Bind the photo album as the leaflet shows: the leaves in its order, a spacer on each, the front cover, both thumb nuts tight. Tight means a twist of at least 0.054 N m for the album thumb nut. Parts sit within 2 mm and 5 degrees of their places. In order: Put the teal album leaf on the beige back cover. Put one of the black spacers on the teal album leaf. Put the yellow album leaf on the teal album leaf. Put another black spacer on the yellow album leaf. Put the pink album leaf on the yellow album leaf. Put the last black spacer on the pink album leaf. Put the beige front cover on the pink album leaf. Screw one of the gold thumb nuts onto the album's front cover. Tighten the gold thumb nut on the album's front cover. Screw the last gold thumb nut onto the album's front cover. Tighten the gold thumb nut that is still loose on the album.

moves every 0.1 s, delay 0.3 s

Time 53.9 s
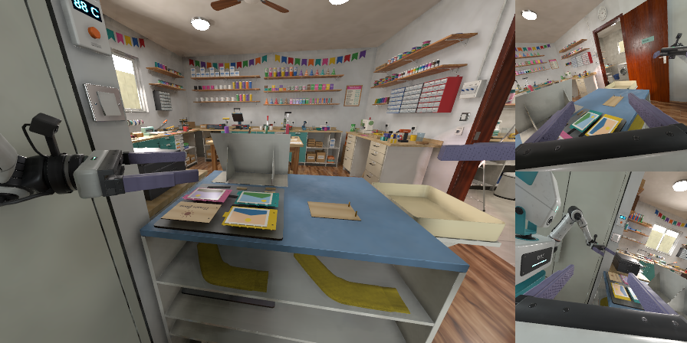C519 R571519302403507524523485596128e625571238 L462529348586507551551508414128e446478270 E512518

hold
R500498500 L500498500
R500494500e500494500 L500494500e500494500
R500487500e500487499 L500487500e500487501
R500481499e500481499 L500481500e500481500
R500477500e500478501 L500477500e501479498
R500476500e500477502 L500476500e501479498
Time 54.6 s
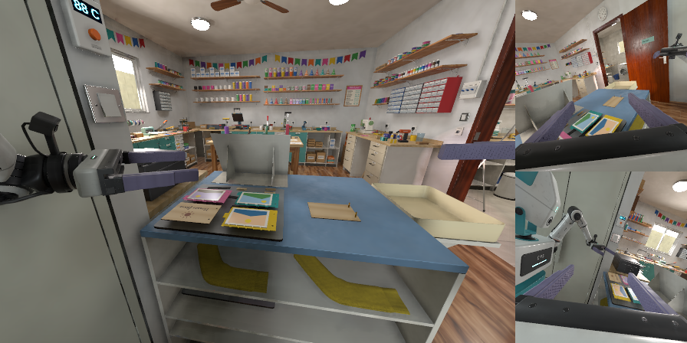C519 R571518302403507524523485596128e625571238 L462528348586507551551508414128e446479269 E512518

R500477500e500478502 L500477500e501479498
R500479500e500480501 L500479500e500480499
R500481500e500481500 L500481500e500481500
R500482500e500482499 L500482500e500481501
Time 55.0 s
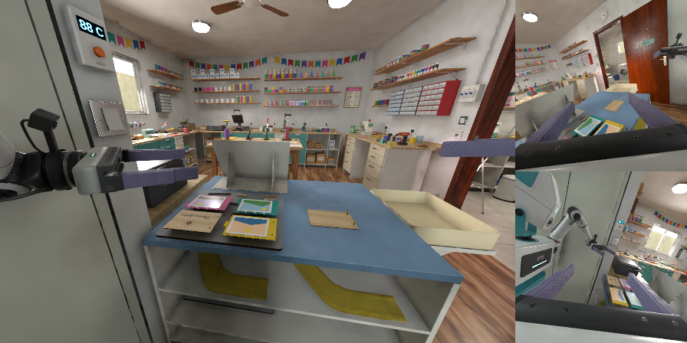C519 R571517302403507524523485596128e625569239 L462527348586508551551508414128e446478269 E512518

R500481500e500481499 L500481500e500480501
R500480500e500480500 L500480500e500479500
R500480500e500480500 L500480500e499480500
R500481500e500480500 L500481500e500480500
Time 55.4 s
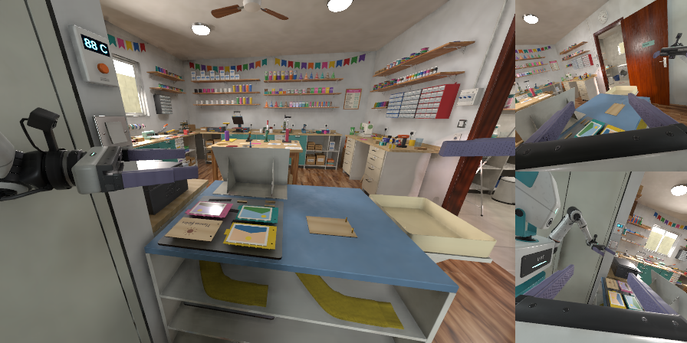C519 R571517302403507524523485596128e625571239 L462527348586508551551508414128e446479269 E512518

R500480500e500480500 L500480500e500480500
R500480500e500480500 L500480500e500480500
R500480500e500480500 L500480500e500480500
R500480500e500480500 L500480500e500480500
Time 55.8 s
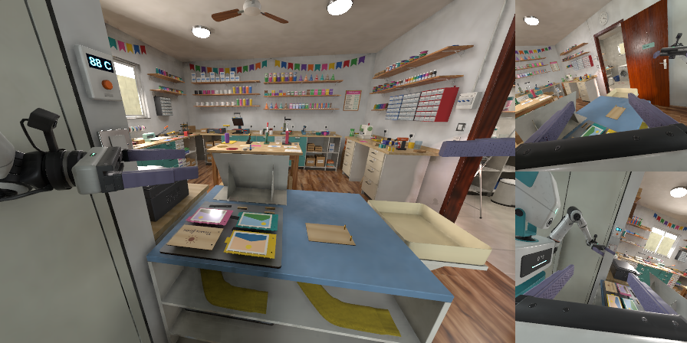C519 R571517302403507524523485596128e625571239 L462527348586507551551508414128e446479269 E512518

R500483500e500482498 L500483500e499481502
R500488500e500486497 L500488500e498483504
Re500493498 L500495500
R500499500
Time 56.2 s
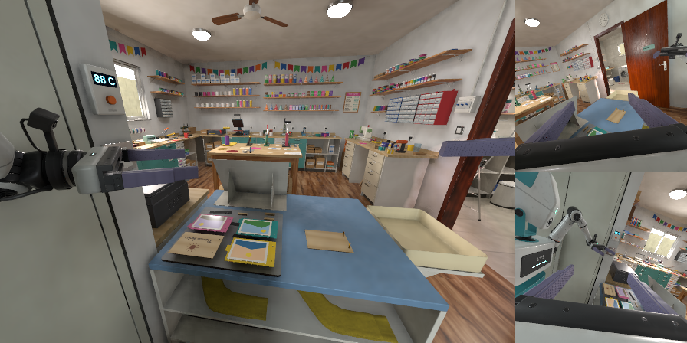C519 R571517302403507524523485596128e625570238 L462527348586508551551508414128e446478269 E512518

hold
hold
hold
hold
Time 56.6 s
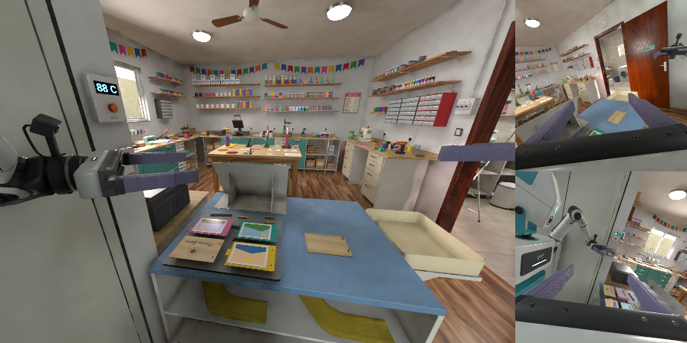C519 R571519302403507524523485596128e625571238 L462529348586507551551508414128e445478270 E512518

B500500495
B500500484
B500500471
L502499500 B500500458
B500500447
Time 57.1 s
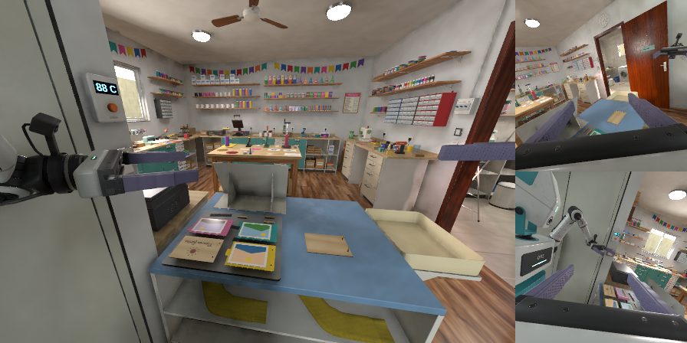C519 R571519302403507524523485596128e625571238 L462529348586507551551508414128e446478270 E512518

R501500499 L501500500 B500500439
R501500499 L501500500 B500500432
B500500428
B500500426
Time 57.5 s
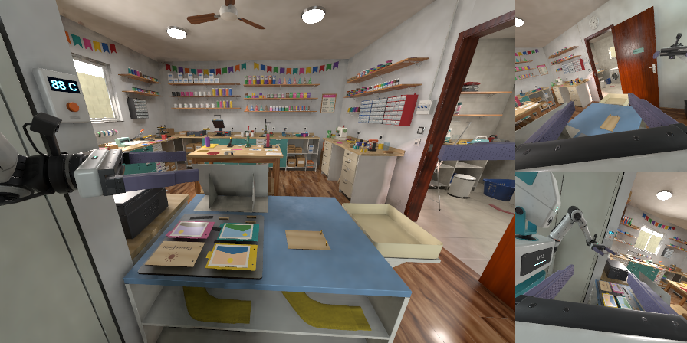C519 R571519302403507524523485596128e625571238 L462528348586507551551508414128e446478269 E512518

B500500426
R500500500 B500500428
B500500434
B500500442
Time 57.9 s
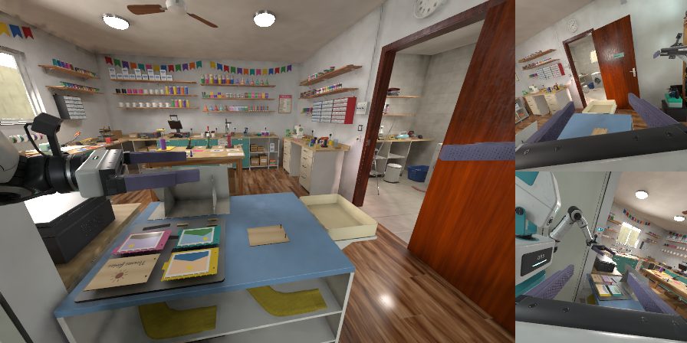C519 R572519302403507524523485596128e626571234 L462529348586508551551508414128e448478271 E512518

B500500451
B500500462
L499500500 B500500475
R499500501 L498500500 B500500488
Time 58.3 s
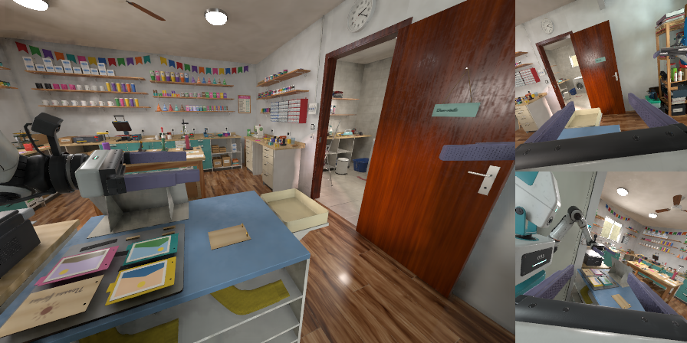C519 R572519302403507524523485596128e625571237 L462528348586508551551508414128e446478270 E512518

R498500501 B504500500
B513500511
L500501501 B525500519
B536501527
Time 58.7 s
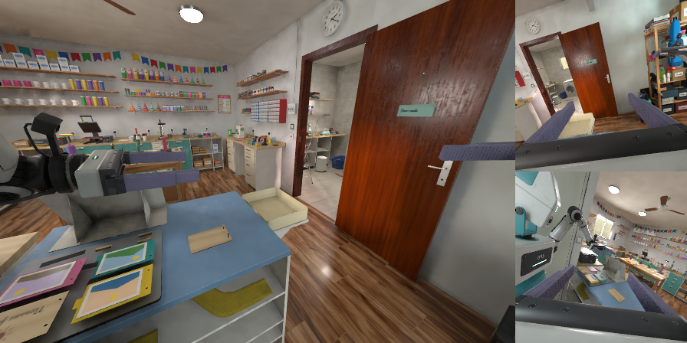C518 R572519302403507524523485596128e625571239 L462528348586507551551508414128e446478270 E512518

R500501503 L500501502 B546502534
L498501501 B554502540
B560502544
B563503548
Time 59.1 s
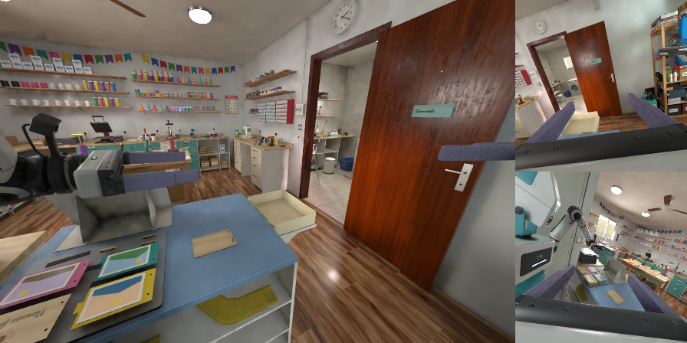C518 R571519302403507524523484596128e625571238 L462528348585507551551509414128e446478270 E512518

R500500501 B564503549
B564503548
B561503546
B556502542
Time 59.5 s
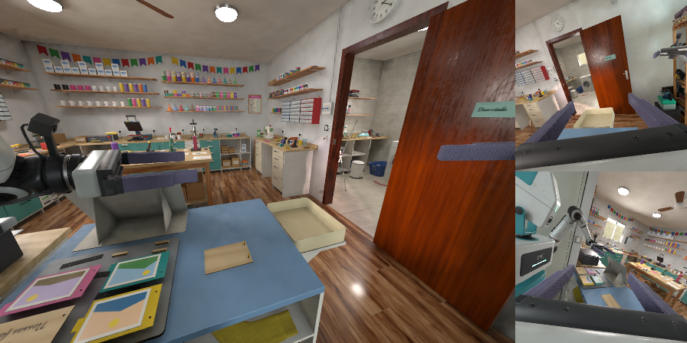C519 R571519302403507524523485596128e625571244 L462529348585508551551508414128e445478272 E512518

B549502537
B540501531
B529501523
B518500514
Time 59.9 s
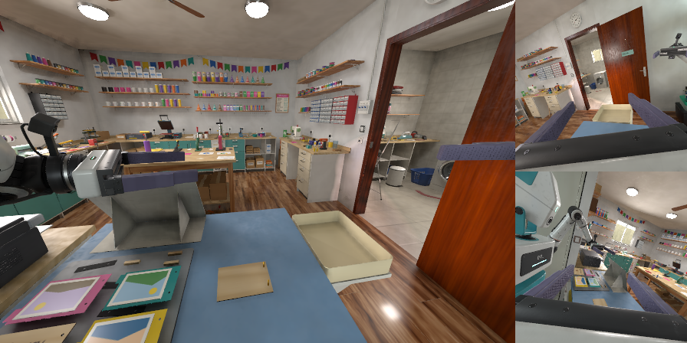C519 R571519302403507524523485596128e625570242 L462529348586508551551508414128e445478271 E512518

R501499497 L501498498 B508500506
R501499497
hold
hold
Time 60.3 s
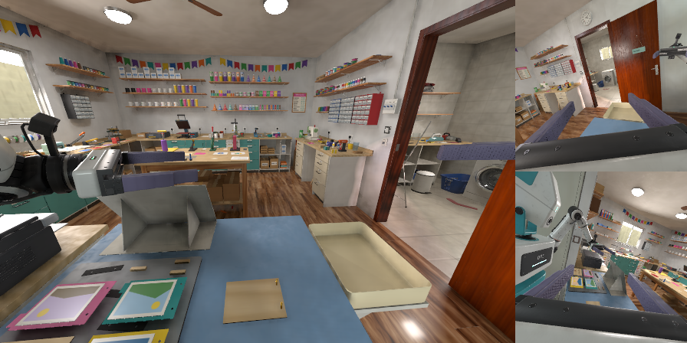C519 R571519302403507524522485596128e625570238 L462529348586508551551508414128e446478269 E512518

hold
hold
hold
hold
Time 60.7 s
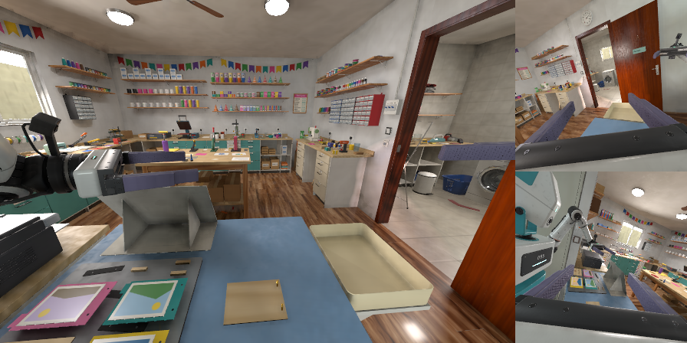C519 R572519302403507524523485596128e625571238 L462528348586507551551508414128e446478270 E512518

E506508
E522532
E543564
E562591
E569601
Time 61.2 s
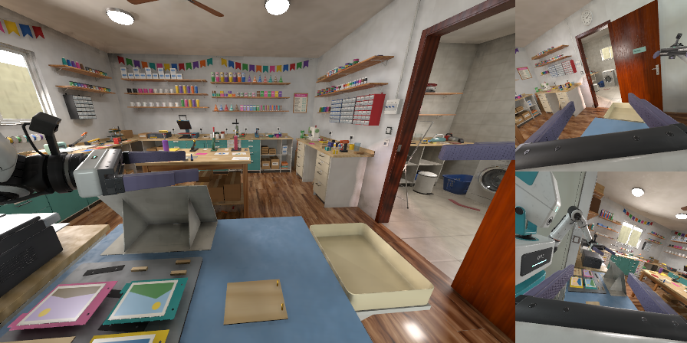C520 R572518301404507525524485596128e625570236 L463528348586507550550508414128e446478270 E513519

E562590
E542561
hold
hold
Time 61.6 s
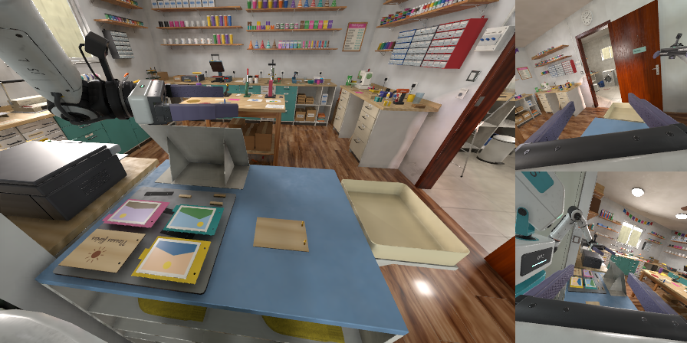C541 R588510282413507548547485587128e624562206 L495520355596507527527508404128e458470284 E527541

hold
hold
hold
hold
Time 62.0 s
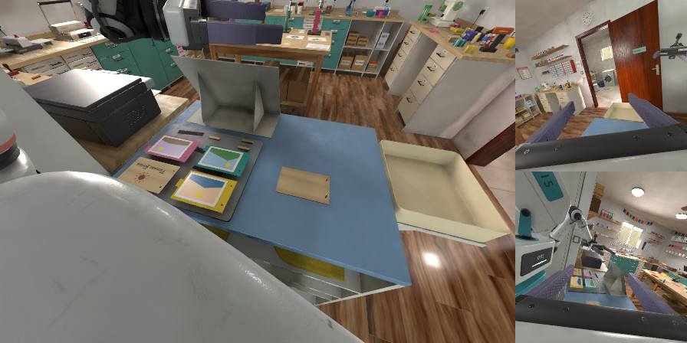C550 R594507274418507557556485581128e621559195 L508517356598507517516508402128e464467289 E533550

hold
L500500501501500500500
L500499505503499501500
L499498511506497502500
L498497518510495503500e500500501
L497496525514494505500e499501502
L495493531518493506500e500502503
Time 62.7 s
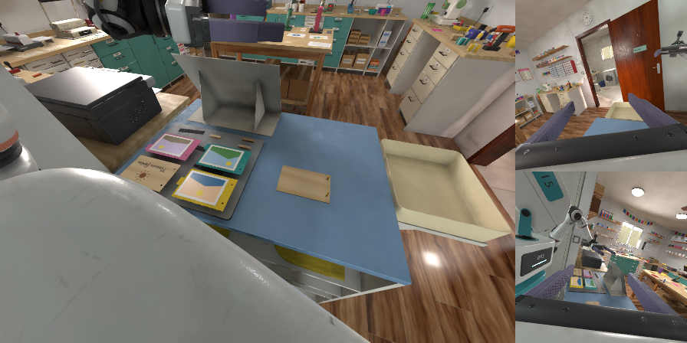C550 R594507274419507558556485581128e621559195 L508517358598508518517512402128e465467290 E534550

L494490537521491507500e502502503
L493487541524489508500e502502503
L491483546527488510500e502502503
L488478550529487512500e503502504
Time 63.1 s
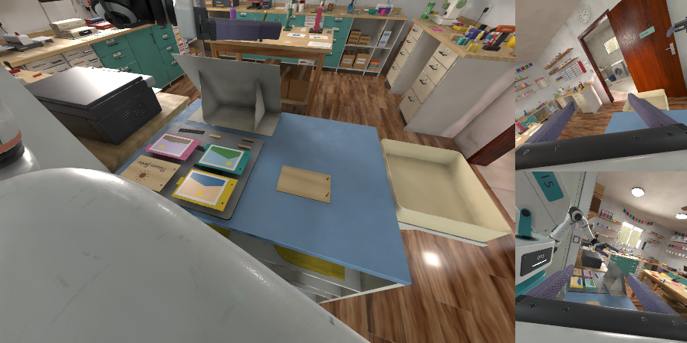C550 R594507274419507558556485581128e621559195 L507514370595509529524536410128e465467290 E534550

L485473552530485514500e503502504
L483468553532483515500e503503503
L480462553533482517500e504504504
L478457552532481518500e504503505
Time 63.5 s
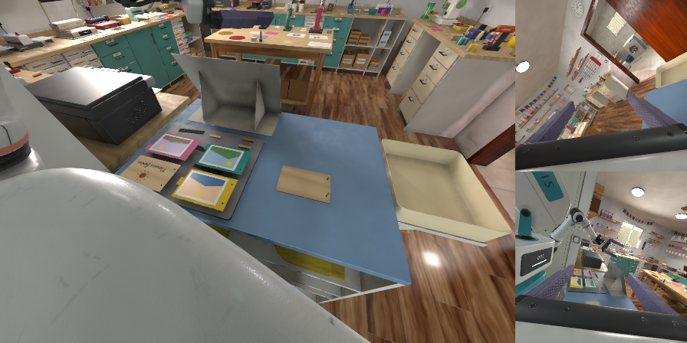C550 R594507274419507558556485581128e621559195 L503506390587507549529573438128e466469293 E534550

L477452549531479519500e504503505
L475450545530478520500e505504505
L474447540529477521500e505505505
L474446535527476521500e504504505
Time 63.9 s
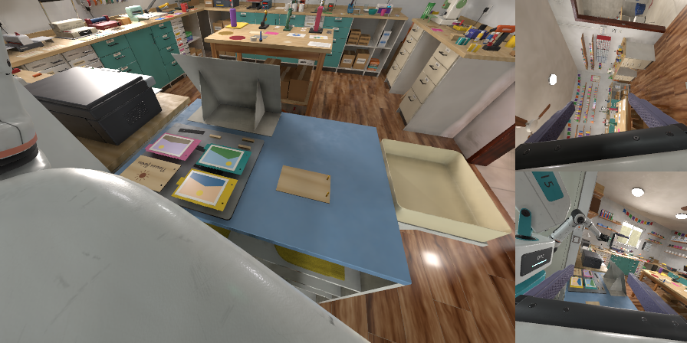C550 R594507274419507558556485581128e621559195 L494488413570498571516598487128e467470295 E534550

L474446530524475521500e505505505
L475448524521475520500e505505505
L478451518517475520500e505505505
L481455514514475520500e506505505
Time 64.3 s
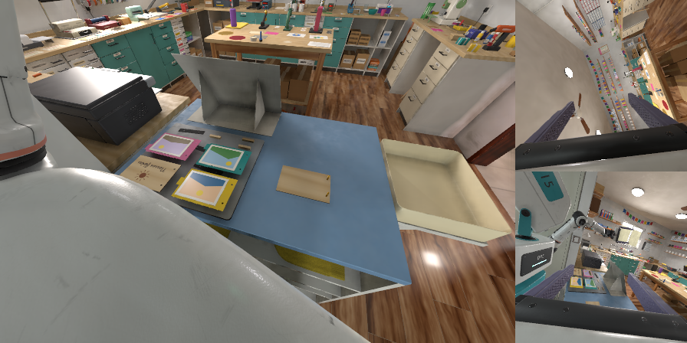C550 R594507274419507558556485581128e621559195 L484465430546482587482594529128e468472298 E534550

L484460509510477519500e506506506
L488466506507478518500e506506506
L492471503504480518500e506506506
L497477502501482518500e506507506
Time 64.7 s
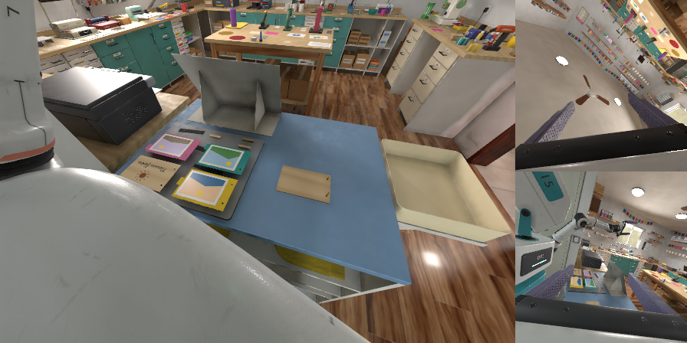C550 R594507274419507558556485581128e621559195 L475445438521470593443574536128e469474301 E534550

L501482500499485517500
L504487499497487516500
L508491498495489516500e504506506
L511495498494492516500e503505505
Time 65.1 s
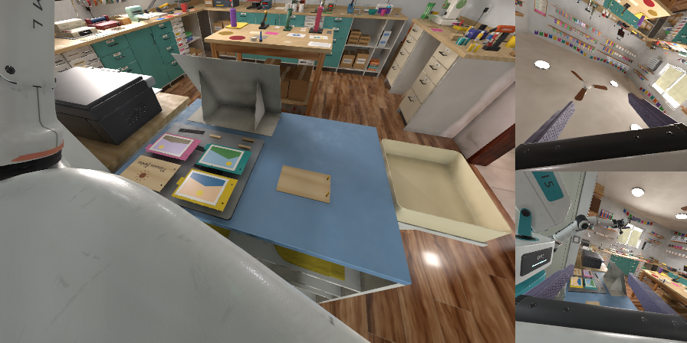C550 R594507274419507558556485581128e621559195 L472432439501470595415550517128e471477304 E534550

L513498497494494515500e502505505
L514500497494495514500e502504504
L516502496493497514500e502504504
L516503496493499513500e501503503
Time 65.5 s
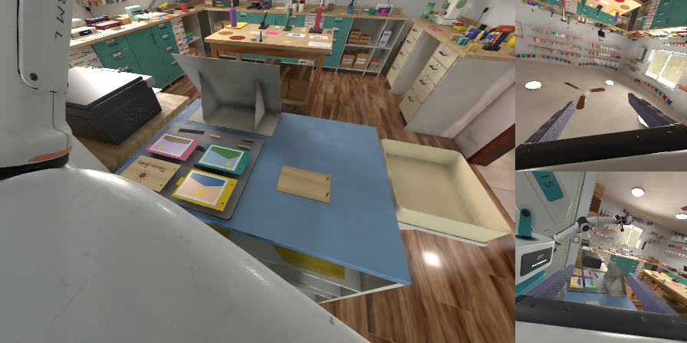C550 R594507274419507558556485581128e621559195 L477430438494477597404529501128e473479306 E534550

L516504496494500511500e501503503
L514504497495500509500e501502503
L512504497496500508500e500502502
L510503497496501507500e500501502
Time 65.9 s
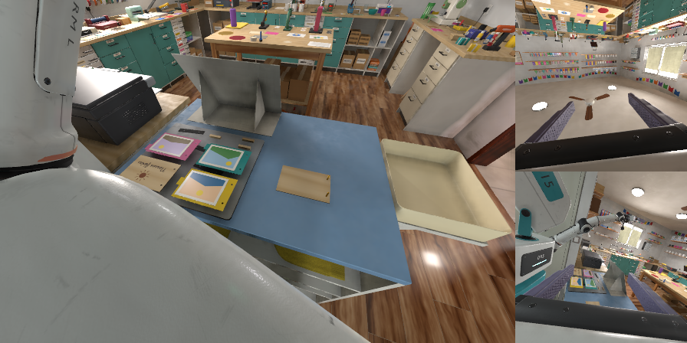C550 R594507274418507558556485581128e621559195 L484431436495485599401510497128e473481307 E534550

L507502498497501505500e500501502
L504502499e500501501
L502501500500500501500e500501500
hold
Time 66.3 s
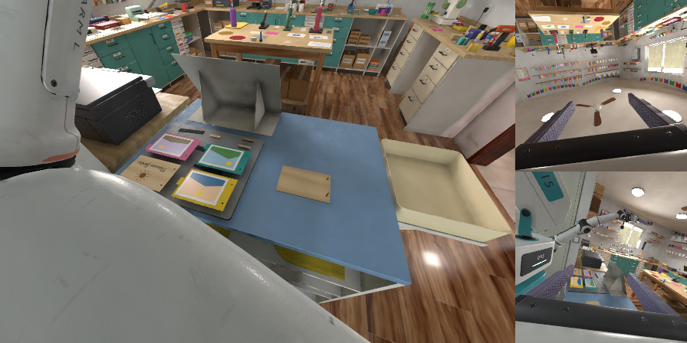C550 R594507274418507558556485581128e621559195 L488432435497490599400500497128e474482308 E534550

L500500500500500500500
hold
L500500500
L496502502501496503500
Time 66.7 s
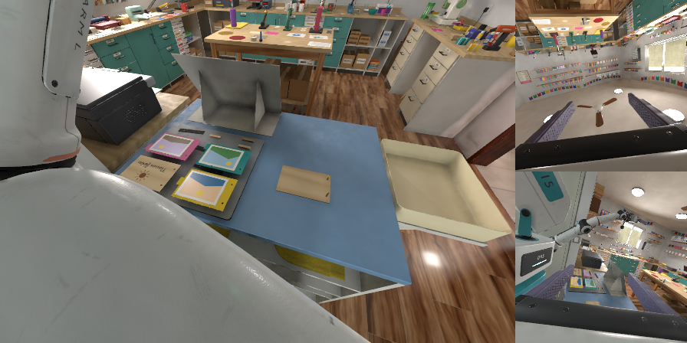C550 R594507274418507558556485581128e621559195 L489433435497491600400498497128e474482308 E534550

L492504504504490507500
L487508507508483514500
L483510509512476521500
L484510509516475527500
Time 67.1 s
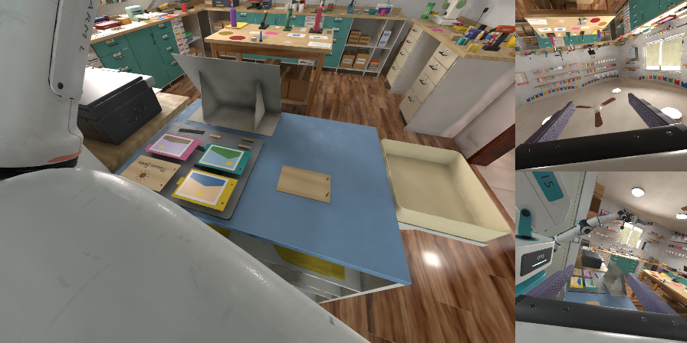C550 R594507274419507558556484581128e621559195 L487433436493489599400495492128e474482309 E534550

L489509508519477530500
L494507505520481533500
L502508505519485536500
L508510505517489538500
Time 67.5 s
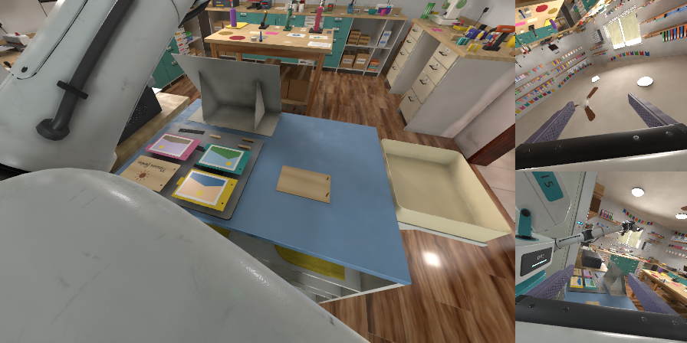C550 R594507274419507558556485581128e620559194 L481437439469464588415469457128e484495315 E534550

L515515507514493540500
L519517508511496541500
L523523509507498542500
L526528509504499543500
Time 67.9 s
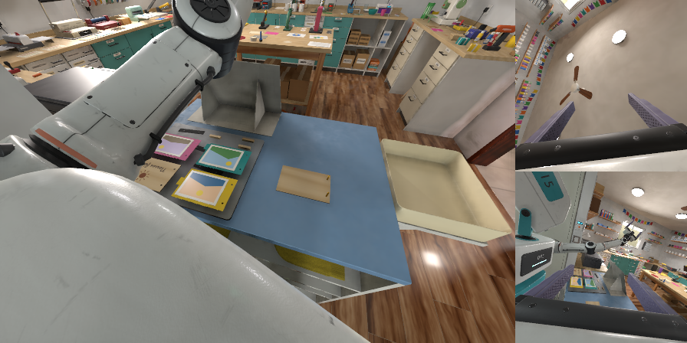C550 R594507274419507558556485581128e620559194 L483442442488425566455445430128e479522329 E534550

L526533509501501543500
L524537507498502541500e458505509
L522541505495502540500e463497505
Re500500500 L522545502492503541500e463489502
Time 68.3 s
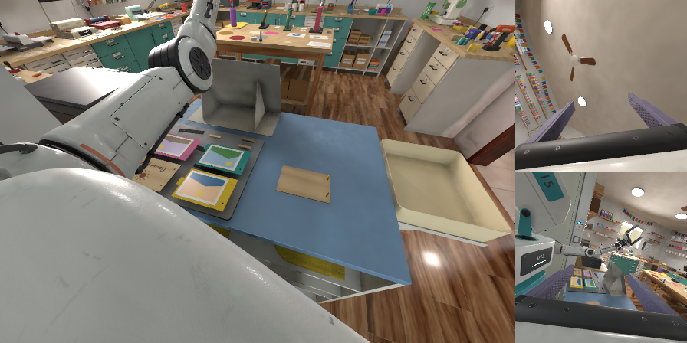C550 R594507274419507558556485581128e621559194 L494452445530426560491435424128e467531335 E534550

L518551500488504542500e468480499
L515556493484503542500
L511564489479500543500
L505566485475495542500
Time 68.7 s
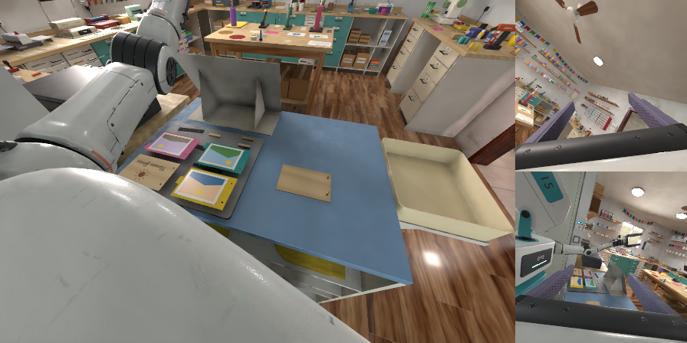C550 R594507274418507558556485581128e621559194 L505474447571469563533436431128e447529338 E534550

L498563480473489541500
L491559475475483539500
L487552470478478537500
L484545467481478533500
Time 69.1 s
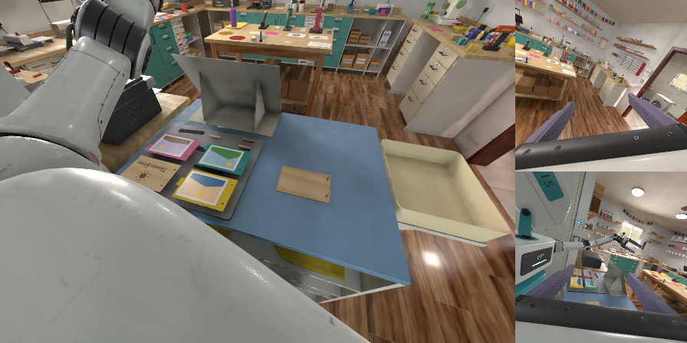C550 R594507274419507558556485581128e621559194 L508503441564538567575451456128e444518336 E534550

L486535465484481528500
L489525470488487520500
L494517478491492512500
L497510488494496506500
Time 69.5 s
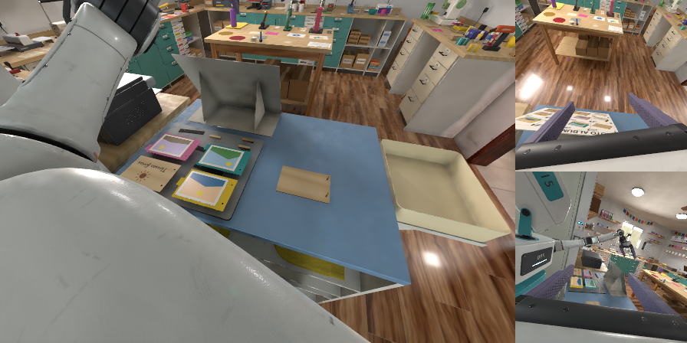C550 R594507274418507558556485581128e620559194 L502520429519574565598483490128e451512334 E534550

hold
hold
L501500499
hold
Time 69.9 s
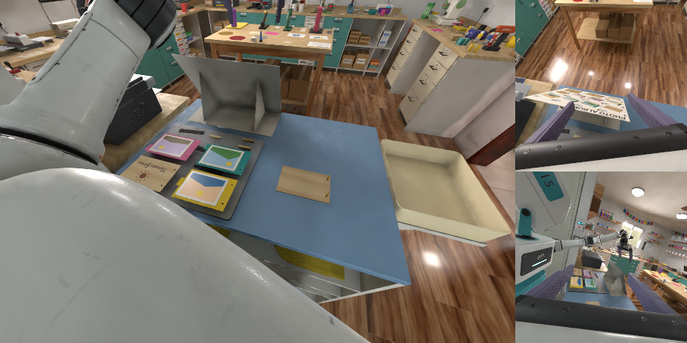C550 R594507274418507558556485581128e620559194 L499526421499582557600500502128e459509332 E534550

L500500500
hold
L498504497501503500500
L496508493501507500500
L492515487502513500500
